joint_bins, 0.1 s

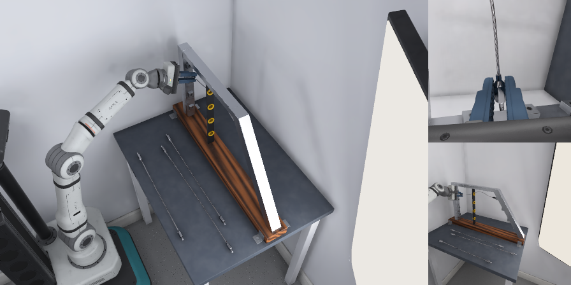R joints -22 6 71 -38 40 116, 674 156 301, 94 -4 -33, -33 -21 -92, 12. Torso joints 56. Base. Camera 194 -910 1322, 30 56 -77, 88 -48 -1

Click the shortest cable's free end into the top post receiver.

130 128 125 136 127 131 1 128 128 128 128
